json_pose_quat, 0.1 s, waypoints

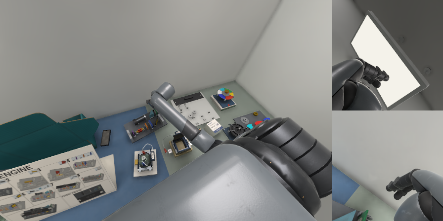R 574 -235 965, -1 3 -100, 99 -16 -2, 96, tips 16 -13 122, 29 106 123, 6 103 125, -13 40 67. L 368 298 1714, 26 -60 76, -39 -78 -48, 96, tips 17 13 122, 29 -106 123, 6 -107 125, -18 -107 121. Base. Head -30 54. Camera 113 -36 1575, 51 -29 -81, -50 -87 0
{"right": {"position": [0.574, -0.235, 0.965], "rotation": [0.016, -0.761, -0.649, -0.006], "gripper": 0.096, "thumb": [0.016, -0.013, 0.122], "index": [0.029, 0.106, 0.123], "middle": [0.006, 0.103, 0.125], "ring": [-0.013, 0.040, 0.067]}, "left": {"position": [0.368, 0.298, 1.714], "rotation": [0.153, 0.190, -0.294, 0.924], "gripper": 0.096, "thumb": [0.017, 0.013, 0.122], "index": [0.029, -0.106, 0.123], "middle": [0.006, -0.107, 0.125], "ring": [-0.018, -0.107, 0.121]}, "base": [0.000, 0.000, 0.000], "head": [-0.524, 0.944]}

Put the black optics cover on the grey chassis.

{"right": {"rotation": [0.010, -0.761, -0.649, -0.003], "index": [0.029, 0.107, 0.123], "middle": [0.006, 0.107, 0.125], "ring": [-0.013, 0.040, 0.066]}, "left": {"position": [0.368, 0.298, 1.713], "rotation": [0.155, 0.194, -0.295, 0.923]}, "head": [-0.516, 0.940]}
